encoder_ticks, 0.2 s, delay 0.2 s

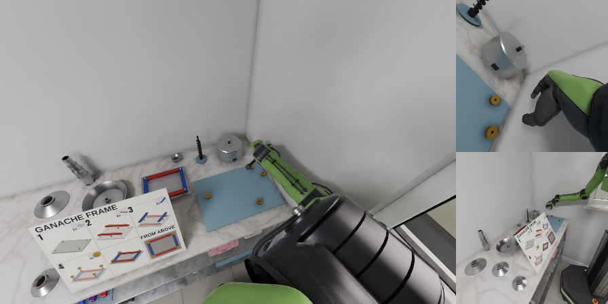R joints 5 38 73 -44 18, 491 -555 133, -3 -46 -89, 95 -29 12, 26, tips 15 18 125, 15 75 125, 6 44 74, -10 41 66. Torso joints 942. Base. Head -38 48. Camera 112 -49 836, 53 -41 -74, -62 -79 0
2107,2483,2883,1543,2256,26,15,18,125,15,75,125,6,44,74,-10,41,66,942,0,0,2048,1616,2595

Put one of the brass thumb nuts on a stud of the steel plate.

2089,2457,2820,1552,2231,26,15,18,125,15,75,125,6,44,74,-10,40,65,942,0,0,2048,1616,2595
